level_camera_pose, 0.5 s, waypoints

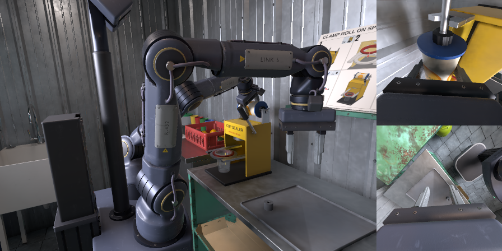R 266 208 523, 0 100 0, -98 0 20, 50. L 314 173 1145, 36 77 52, -75 57 -33, 72. Base. Camera 493, -1 21 98, 100 6 0
R567552381500600500402500520050 L578543536536577552425557467072 B500500500

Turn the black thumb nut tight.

L578546536536577552425557467090
